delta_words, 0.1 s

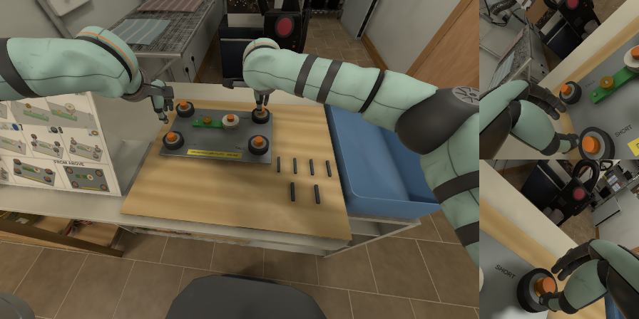R 56 365 451, 0 100 0, 30 0 95, 29, tips 12 18 105, 18 60 105, 3 59 105. L -194 307 361, 0 100 1, 5 1 -100, 33, tips 13 -17 104, 18 -62 105, 3 -62 106. Base. Head 7 42. Camera 445, -2 82 57, 100 3 0

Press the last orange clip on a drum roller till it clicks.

R up 1 away 1 tipaway 0 open 1t500500500i500501500m500501500 L right 0 open 1t500500500i500500500m500500500 B500500500
